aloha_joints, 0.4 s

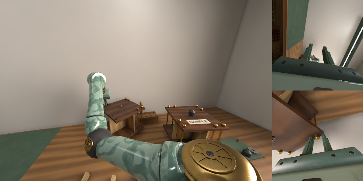R joints 89 -5 34 77 81 134 132, 667 -449 971, 33 -34 -88, 74 67 2, 30. L joints 120 103 -107 97 -13 52 -19, 532 475 1007, 77 -63 0, 0 1 100, 34. Torso joints 169. Base. Head -60 18. Camera 194 -81 1245, 48 -83 -30, -87 -50 0
[2.099, 1.793, -1.866, 1.693, -0.229, 0.910, -0.330, 0.31, 1.555, -0.080, 0.596, 1.350, 1.419, 2.332, 2.305, 0.27, 0.169, 0.000, 0.000, 0.000, -1.047, 0.309]

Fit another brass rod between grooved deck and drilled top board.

[2.099, 1.794, -1.865, 1.693, -0.230, 0.910, -0.330, 0.31, 1.646, -0.093, 0.611, 1.332, 1.302, 2.398, 2.223, 0.27, 0.169, 0.000, 0.000, 0.000, -1.045, 0.309]
